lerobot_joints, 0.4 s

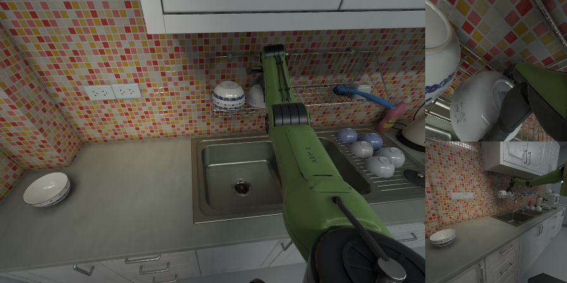R joints 75 36 33 -73 -5, 654 -592 316, -10 -17 -98, 86 -52 0, 96, tips 15 -15 120, 21 120 114, 4 119 117, -13 114 116. Torso joints 771. Base. Head -29 43. Camera 124 -41 702, 64 -35 -68, -48 -88 0
{"j1.pos": 74.6, "j2.pos": 35.8, "j3.pos": 33.1, "j4.pos": -72.7, "j5.pos": -4.5, "grip.pos": 100, "thumb_x.pos": 14.7, "thumb_y.pos": -15.3, "thumb_z.pos": 120.0, "index_x.pos": 21.0, "index_y.pos": 119.9, "index_z.pos": 114.1, "middle_x.pos": 3.6, "middle_y.pos": 119.2, "middle_z.pos": 117.2, "ring_x.pos": -12.8, "ring_y.pos": 114.0, "ring_z.pos": 116.3, "t1.pos": 771.1, "forward.pos": 0.0, "left.pos": 0.0, "turn_left.pos": 0.0, "pan.pos": -28.6, "tilt.pos": 43.0}

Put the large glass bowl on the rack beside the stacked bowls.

{"j1.pos": 74.4, "j2.pos": 35.7, "j3.pos": 33.9, "j4.pos": -73.3, "j5.pos": -4.4, "grip.pos": 100, "thumb_x.pos": 14.7, "thumb_y.pos": 13.7, "thumb_z.pos": 125.0, "index_x.pos": 20.0, "index_y.pos": 107.9, "index_z.pos": 119.1, "middle_x.pos": 4.5, "middle_y.pos": 105.8, "middle_z.pos": 120.5, "ring_x.pos": -12.4, "ring_y.pos": 111.6, "ring_z.pos": 117.1, "t1.pos": 771.2, "forward.pos": 0.0, "left.pos": 0.0, "turn_left.pos": 0.0, "pan.pos": -28.6, "tilt.pos": 43.0}
